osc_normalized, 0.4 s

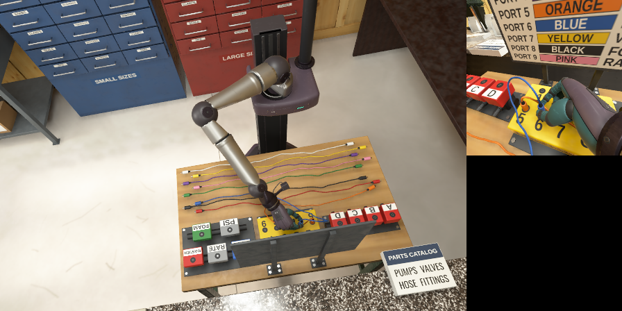R 591 -1 90, 0 66 -75, 100 1 1, 3, tips 16 33 125, 16 60 126, 7 44 65, -10 42 58, -21 41 53. Base. Camera 1012 -174 1408, -51 -4 -86, 12 99 -12

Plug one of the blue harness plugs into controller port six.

[-0.001, -0.004, -0.016, 0.000, 0.000, 0.000, 1.00, 0.003, 0.034, -0.012, 0.007, -0.032, -0.011, 0.000, 0.006, -0.007, 0.001, 0.006, -0.005, 0.000, 0.000, 0.000, 0.000, 0.000, 0.000]
